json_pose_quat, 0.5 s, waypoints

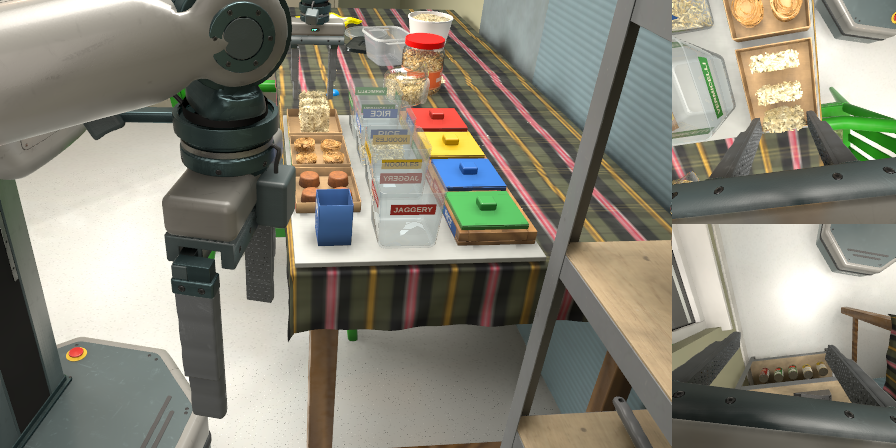R 547 -441 245, 0 0 -100, 0 100 0, 128. L 408 566 88, 0 0 -100, -96 -27 0, 68. Base. Camera 682 -825 607, -12 84 -52, 98 17 4
{"right": {"position": [0.547, -0.441, 0.245], "rotation": [0.001, 0.000, -1.000, 0.000], "gripper": 0.128}, "left": {"position": [0.408, 0.566, 0.088], "rotation": [0.001, 0.796, -0.605, -0.002], "gripper": 0.068}, "base": [0.000, 0.000, 0.000]}

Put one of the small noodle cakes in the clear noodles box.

{"right": {"position": [0.547, -0.441, 0.246]}, "left": {"position": [0.409, 0.566, 0.083], "rotation": [0.000, 0.796, -0.605, -0.001], "gripper": 0.065}}
